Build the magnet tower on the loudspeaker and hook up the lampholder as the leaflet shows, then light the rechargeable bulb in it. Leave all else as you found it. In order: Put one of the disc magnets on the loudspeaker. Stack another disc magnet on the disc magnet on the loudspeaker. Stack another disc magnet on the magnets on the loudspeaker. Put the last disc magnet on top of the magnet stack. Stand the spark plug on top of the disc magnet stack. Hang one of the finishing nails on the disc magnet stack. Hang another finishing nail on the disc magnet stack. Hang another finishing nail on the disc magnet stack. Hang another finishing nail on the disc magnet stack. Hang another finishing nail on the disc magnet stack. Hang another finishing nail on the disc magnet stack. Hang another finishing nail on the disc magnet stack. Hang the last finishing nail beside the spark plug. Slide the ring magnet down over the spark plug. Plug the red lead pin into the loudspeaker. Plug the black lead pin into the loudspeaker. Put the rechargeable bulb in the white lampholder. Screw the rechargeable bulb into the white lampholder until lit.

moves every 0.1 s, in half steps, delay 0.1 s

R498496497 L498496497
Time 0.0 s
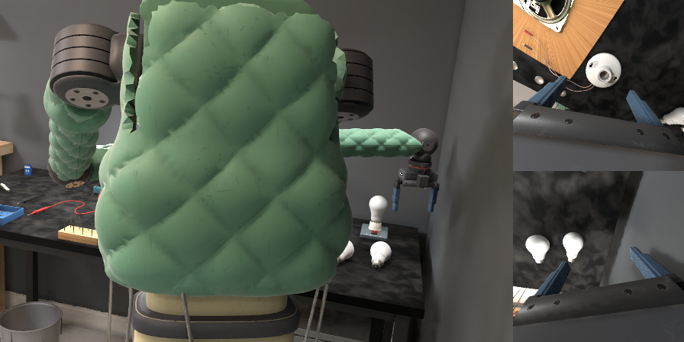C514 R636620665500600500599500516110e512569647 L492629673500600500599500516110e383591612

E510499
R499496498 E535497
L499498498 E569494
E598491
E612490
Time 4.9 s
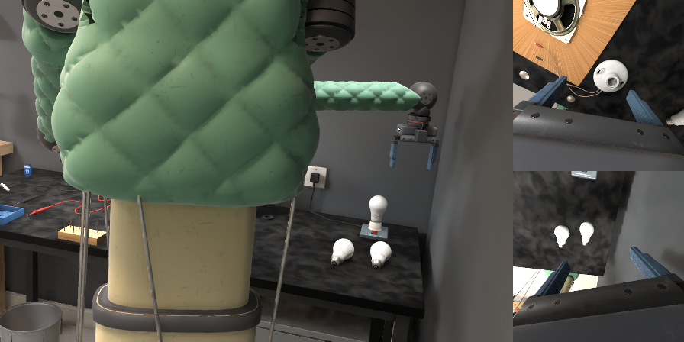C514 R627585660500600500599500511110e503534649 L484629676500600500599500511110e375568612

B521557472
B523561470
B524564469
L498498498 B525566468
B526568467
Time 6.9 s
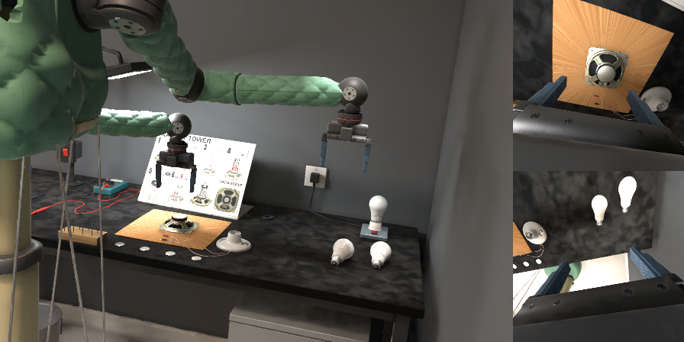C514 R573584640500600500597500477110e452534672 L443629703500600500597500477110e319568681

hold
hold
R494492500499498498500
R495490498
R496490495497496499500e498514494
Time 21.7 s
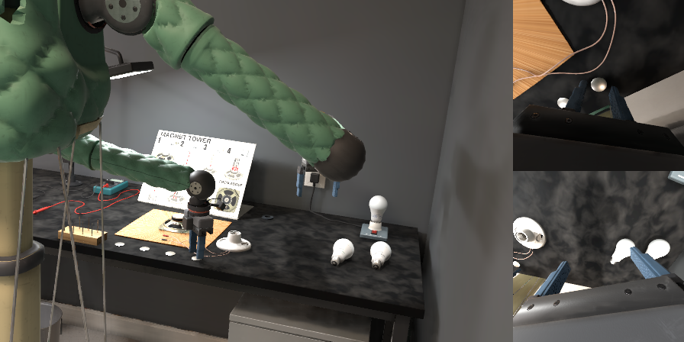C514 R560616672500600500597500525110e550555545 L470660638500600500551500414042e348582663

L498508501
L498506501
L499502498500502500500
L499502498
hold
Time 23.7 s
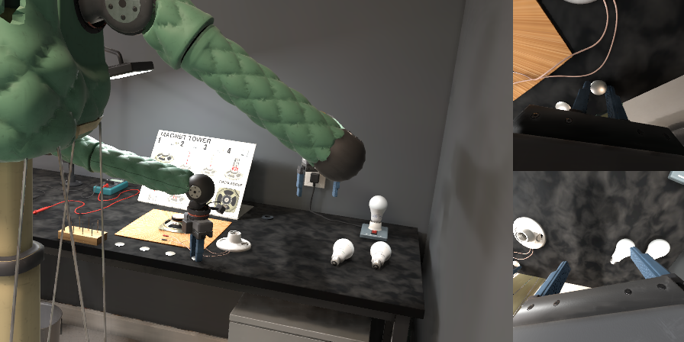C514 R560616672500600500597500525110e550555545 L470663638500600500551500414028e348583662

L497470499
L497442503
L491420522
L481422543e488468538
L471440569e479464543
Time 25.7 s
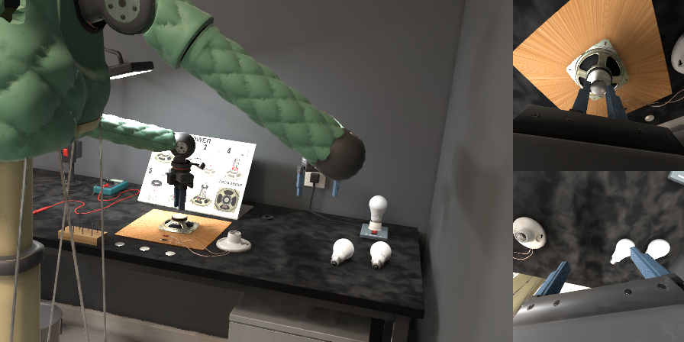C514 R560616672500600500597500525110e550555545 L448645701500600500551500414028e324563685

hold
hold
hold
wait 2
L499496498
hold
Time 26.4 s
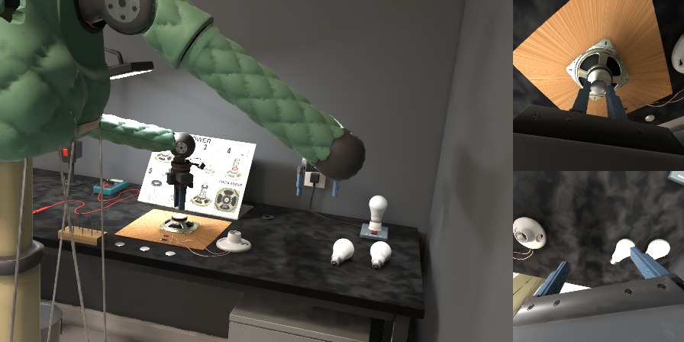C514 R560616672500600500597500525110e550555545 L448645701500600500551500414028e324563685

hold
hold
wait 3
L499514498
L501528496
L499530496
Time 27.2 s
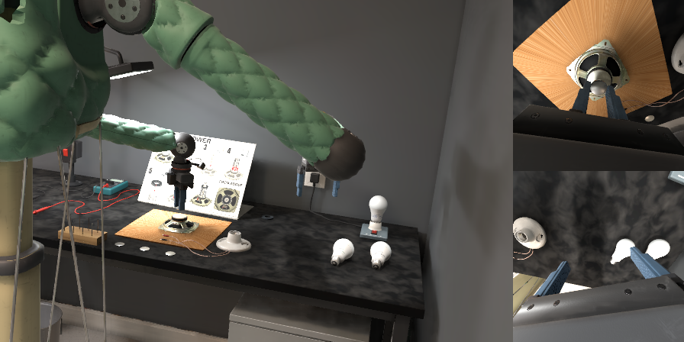C514 R560616672500600500597500525110e550555545 L448646701500600500551500414028e325563684

L499520498
L499510498
hold
hold
L497498499500500500514
hold
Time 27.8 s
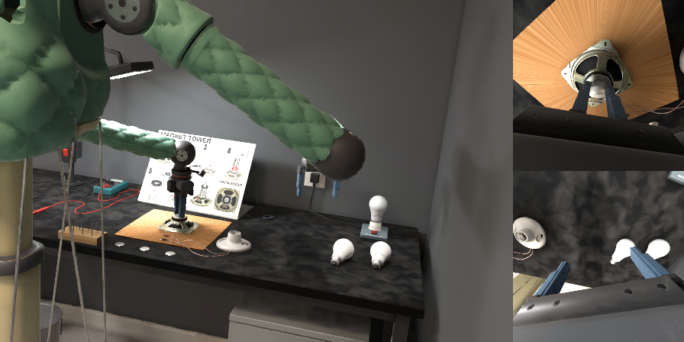C514 R560616672500600500597500525110e550555545 L448651701500600500551500414028e326565682

hold
hold
L497496499
hold
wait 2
L499474484
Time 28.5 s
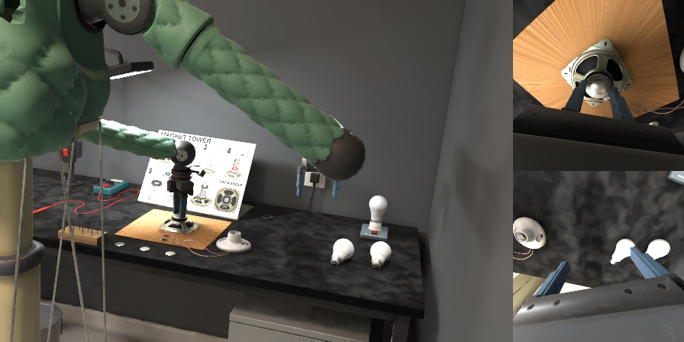C514 R560616672500600500597500525110e550555545 L448651701500600500551500414042e326565682

L499456462
L500468428e504502499
L499496399
L498510384
L499510382
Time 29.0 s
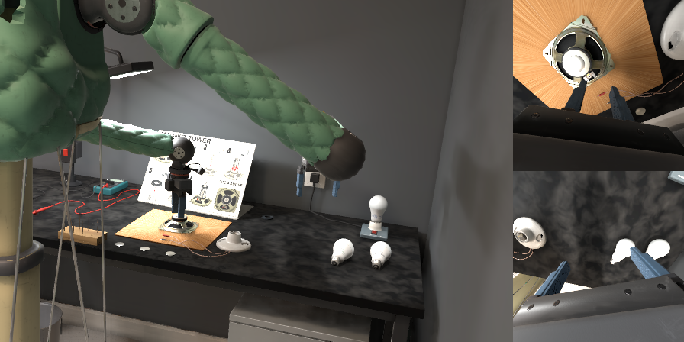C514 R560616672500600500597500525110e550555545 L449647684500600500551500414042e324566682

L499510382e516532473
L500512386e521528474
L500518384
L500524390
L498528416
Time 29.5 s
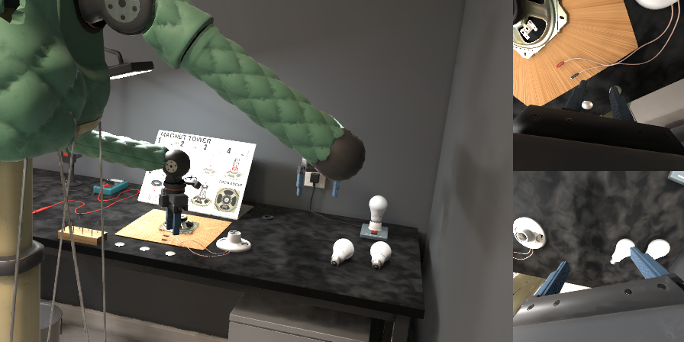C514 R560616672500600500597500525110e550555545 L449651654500600500551500414042e325575674

L499528443
L498520469
L499508485
L498502494
hold
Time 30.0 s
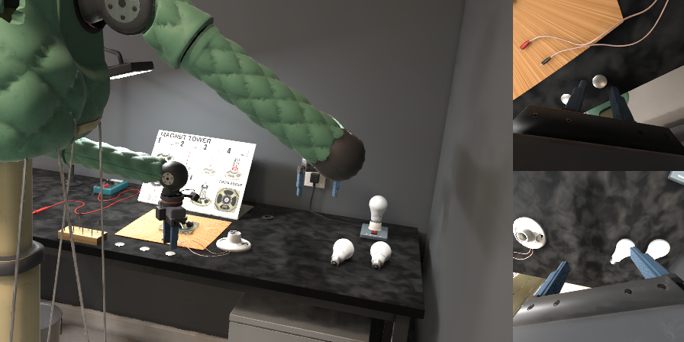C514 R560616672500600500597500525110e550555546 L449656643500600500551500414042e327581668

hold
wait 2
L499512498
L501526497
L501530496e517504494
L499522498502502499500e516500499
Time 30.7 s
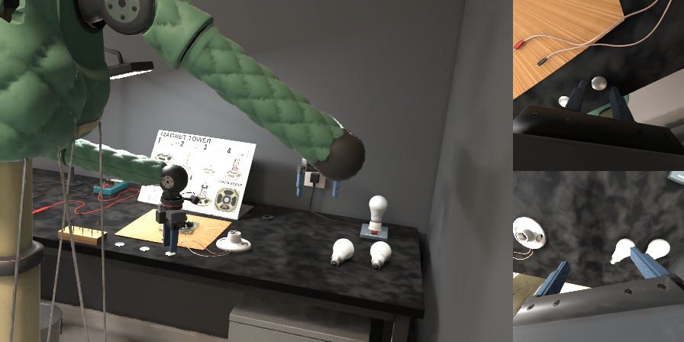C514 R560616672500600500597500525110e550555545 L449660643500600500551500414042e327582667

hold
L497500499500500500500
hold
hold
L497498499500500500460
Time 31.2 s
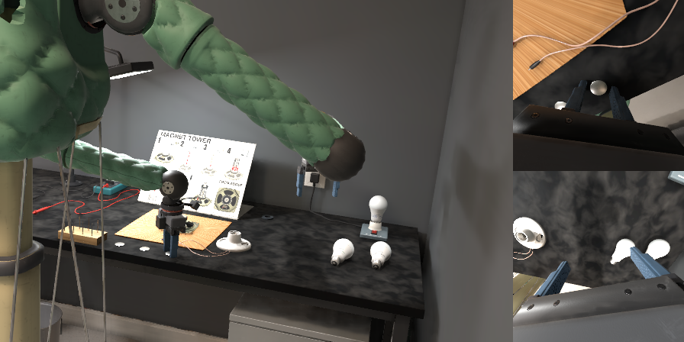C514 R560616672500600500597500525110e550555545 L449663643500600500551500414042e328582667

L497498499500500500460
L497498499500500500460
L497496499500500500471
hold
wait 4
L500468500
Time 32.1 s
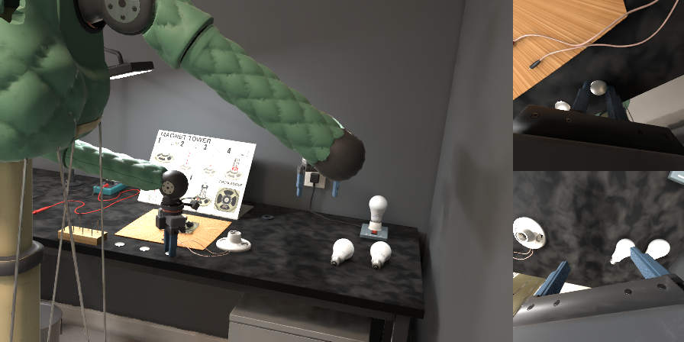C514 R560616672500600500597500525110e550555545 L449663643500600500551500414028e328582667

L499438504
L497418522
L494420544
L497438575e499460540
L495464595e501460538
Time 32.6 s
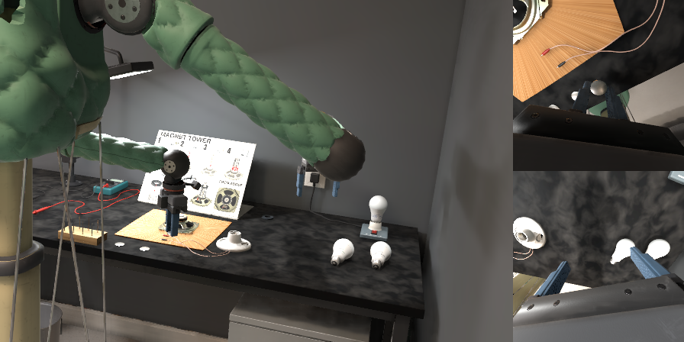C514 R560616672500600500597500525110e550555545 L449647650500600500551500414028e326578672

L497482607e500464532
L496486605e501468527
L495488606502500499500e504470524
L493488608e506470523
L494492610e512472521
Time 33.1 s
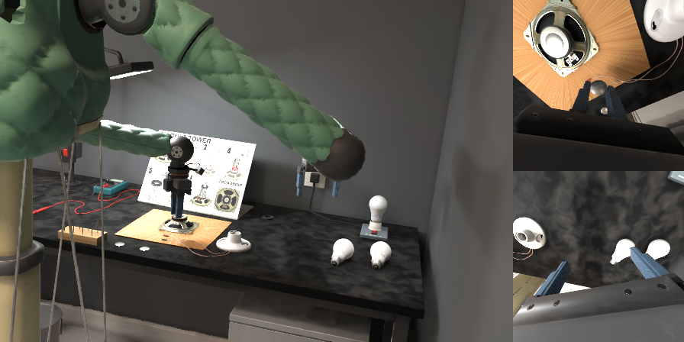C514 R560616672500600500597500525110e550555545 L449643678500600500551500414028e324568680

L495496606e515476518
L497502584e519484512
L496506556e519490506
L496506531
L496500514
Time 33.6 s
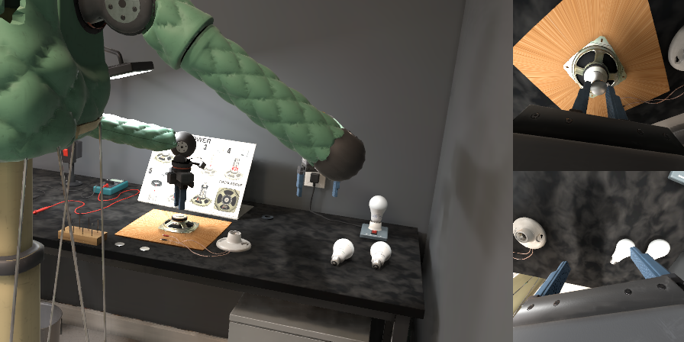C514 R560616672500600500597500525110e550555545 L448644700500600500551500414028e325563685

hold
hold
L499496498
hold
hold
L497496499
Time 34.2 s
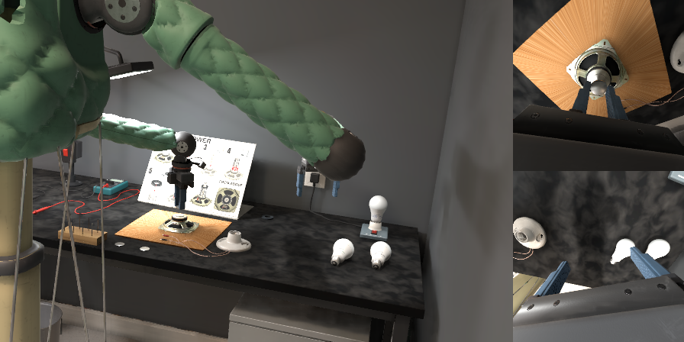C514 R560616672500600500597500525110e550555545 L448644701500600500551500414028e325563685

hold
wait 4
L497514499
L497528499
L497530497
L497520499
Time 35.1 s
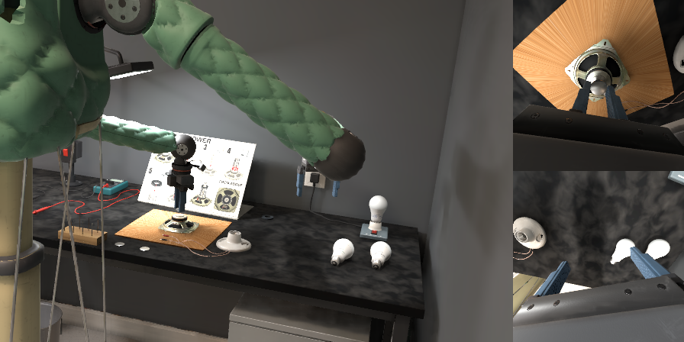C514 R560616672500600500597500525110e550555545 L448647701500600500551500414028e325564684

L497510497
L497500499
hold
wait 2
L499496498500500500514
hold
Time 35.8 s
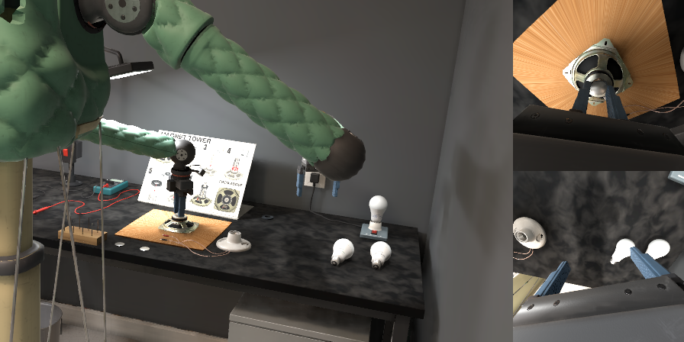C514 R560616672500600500597500525110e550555545 L448651701500600500551500414028e326565683

hold
hold
hold
hold
L492474484
L486458465
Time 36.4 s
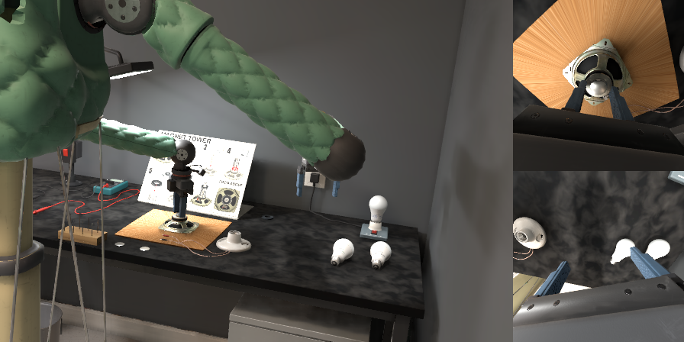C514 R560616672500600500597500525110e550555545 L448650701500600500551500414042e326565683

L473470435
L462496409e470518487
L459510394e468524481
L457512394e471526478
L457514390e472530476
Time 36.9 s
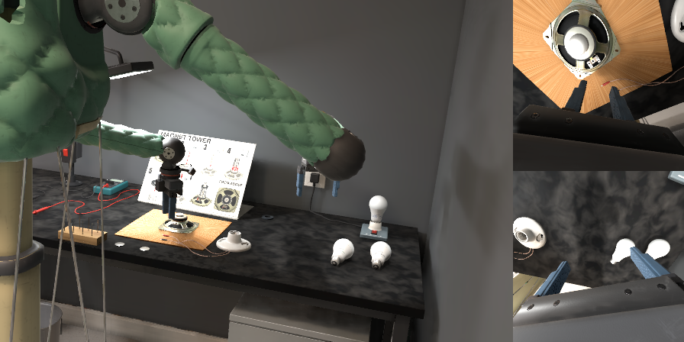C514 R560616672500600500597500525110e550555545 L440647680500600501551500414042e317567681

L459514396e474528475
L461522393e477532470
L462526403e481530469
L467532423e488528472
L478528450
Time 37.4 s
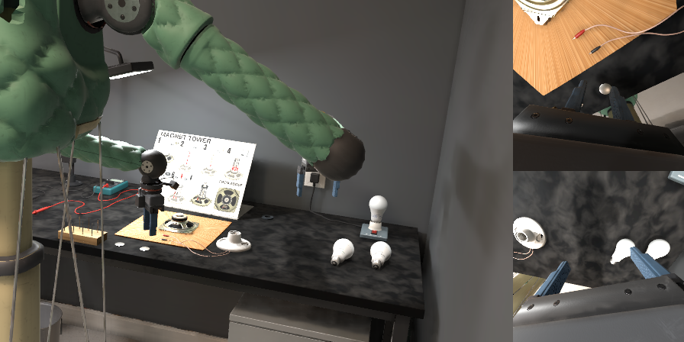C514 R560616672500600500597500525110e550555545 L430652654500600501551500414042e308575674

L488518470
L495508485
hold
hold
hold
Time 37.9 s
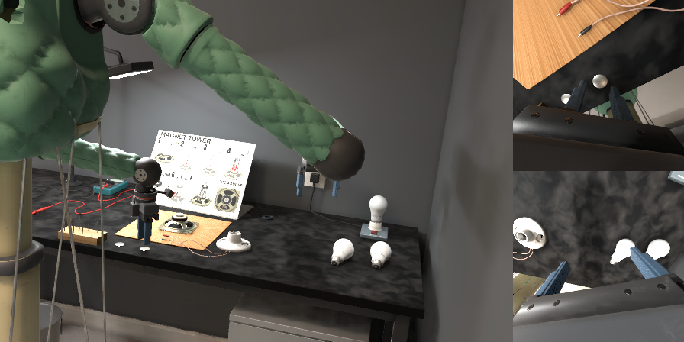C514 R560616672500600500597500525110e550555545 L428656649500600500551500414042e306578671

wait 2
L501512497
L503528497
L503530497
L500522500
L497510499
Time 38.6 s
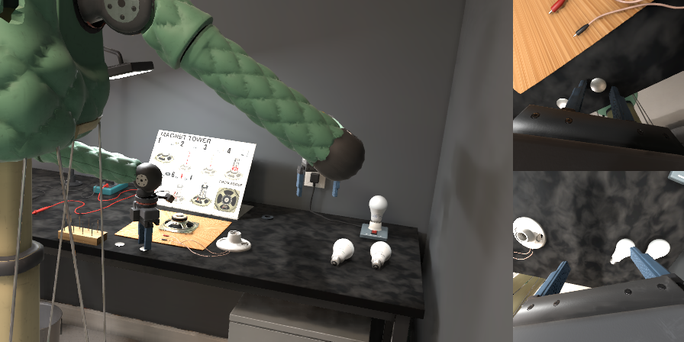C514 R560616672500600500597500525110e550555545 L429661648500600500551500414042e307580669

hold
hold
hold
L498498501500500500460
L498498501500500500460
L497498499499500498460
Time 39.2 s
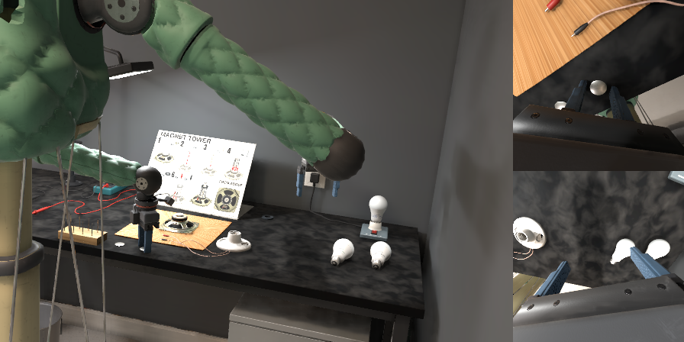C514 R560616672500600500597500525110e550555545 L429663648500600500551500414042e308581669

L497498499499500498464
L497498499
hold
hold
hold
L499470498
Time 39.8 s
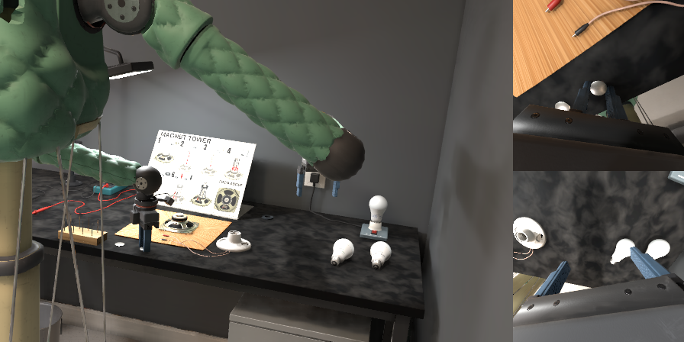C514 R560616672500600500597500525110e550555545 L429663649500600500551500414028e307581669

L501440502e507480521
L506416517e509468533
L511414538e515464537
L521434565e525466534
L530456587e533468533
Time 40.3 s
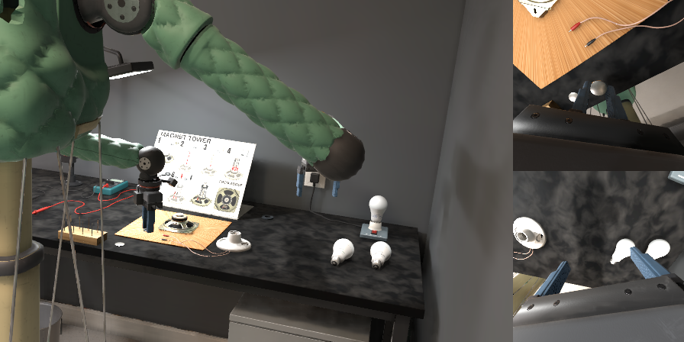C514 R560616672500600500597500525110e550555545 L431647654500600500551500414028e307575674

L536478596e540472529
L534486598e541472526
L532486599502500499500
L534488598
L535492600
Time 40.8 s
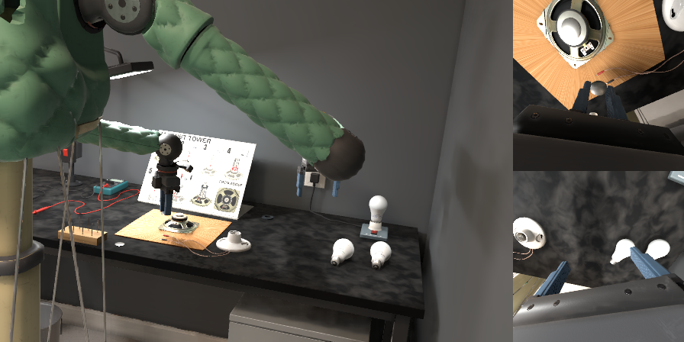C514 R560616672500600500597500525110e550555545 L441642680500600500551500414028e314567681

L532496597
L527502577e549482513
L517506554
L507504527
L502498512
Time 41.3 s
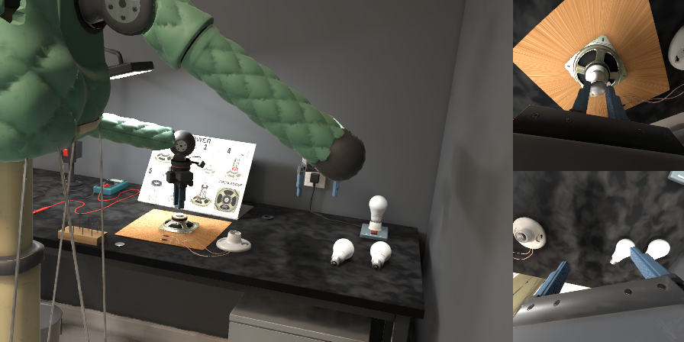C514 R560616672500600500597500525110e550555545 L448643700500600500551500414028e324563685

L499496504
hold
hold
L499498498
hold
hold
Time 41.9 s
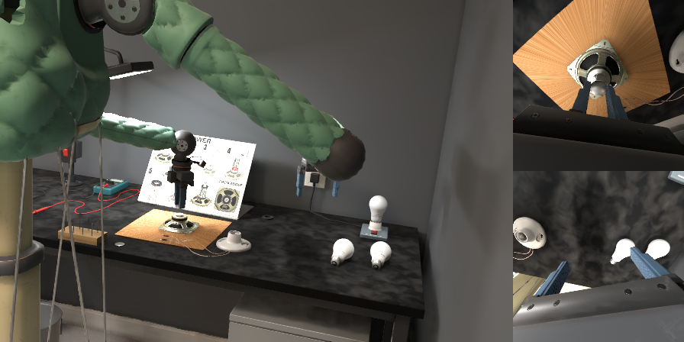C514 R560616672500600500597500525110e550555545 L448643701500600500551500414028e325562685

hold
L497512499
L499528498
L499530498
L497522499
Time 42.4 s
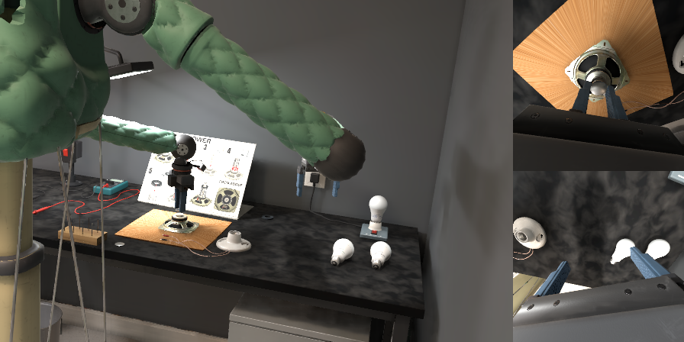C514 R560616672500600500597500525110e550555545 L448647701500600500551500414028e325564684

hold
L499500498
hold
L499496498
L499496498500500500514
hold
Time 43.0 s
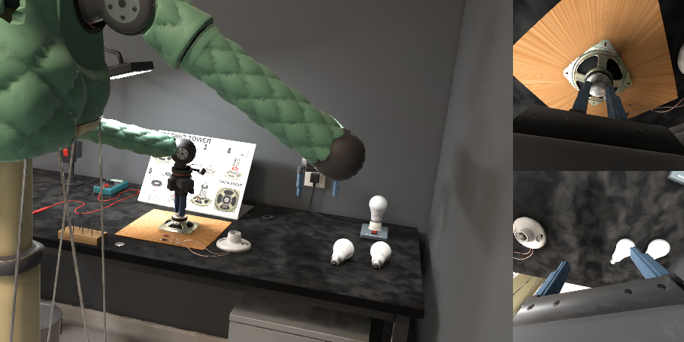C514 R560616672500600500597500525110e550555545 L448650701500600500551500414028e326565683

hold
hold
hold
hold
L490476489
L477458476
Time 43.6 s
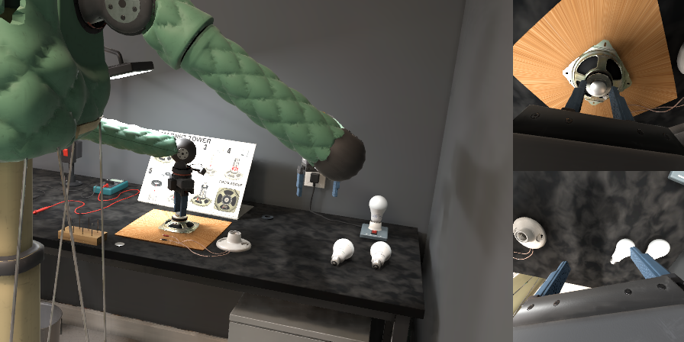C514 R560616672500600500597500525110e550555545 L448649701500600500551500414042e326565683

L456468454e463496502
L438496433e449508492
L430508421e442518486
L429512417e441520482
L429512419e442520480
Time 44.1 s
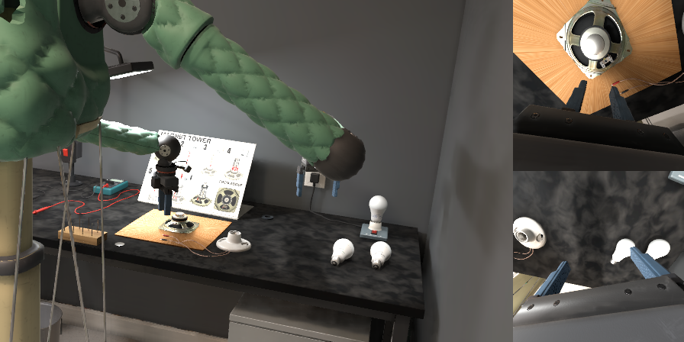C514 R560616672500600500597500525110e550555545 L435646686500600501551500414042e313566683

L429512419e443518477
L427512419e443516477
L429514419e445516477
L431520423e448518474
L434530426e454520472
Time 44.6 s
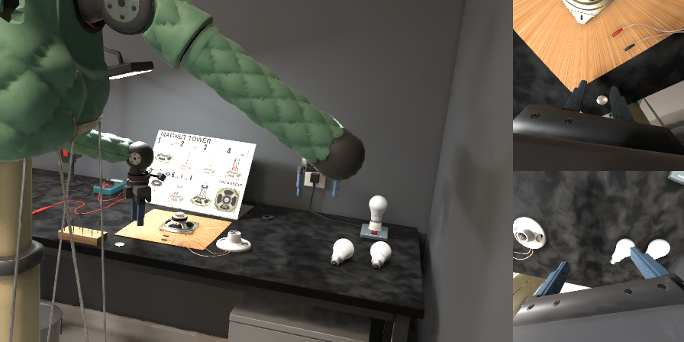C514 R560616672500600500597500525110e550555545 L417650665500600500551500414042e295570677

L451528445e469516477
L468526463e484512484
L483516481
L492508490
L496500495
